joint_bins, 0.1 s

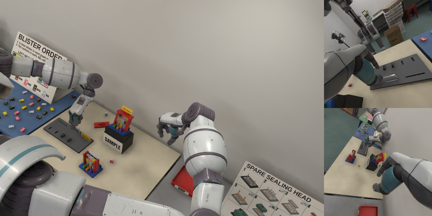R joints 83 70 -68 104 110 -68 -45, 616 -323 330, 1 0 -100, 27 96 0, 16, tips 22 32 153, 23 84 155, 9 54 92. L joints 82 37 -91 80 112 -100 -123, 587 182 99, -11 -2 -99, 97 22 -11, 13, tips 21 -35 153, 23 -81 155, 9 -54 93. Torso joints 548. Base. Camera -224 -643 1274, 69 30 -66, 53 -83 17

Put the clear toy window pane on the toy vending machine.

128 128 128 128 128 128 128 34 128 128 128 128 128 128 128 128 128 127 128 128 126 127 128 126 27 128 128 128 128 128 128 128 128 128 128 128 128 128
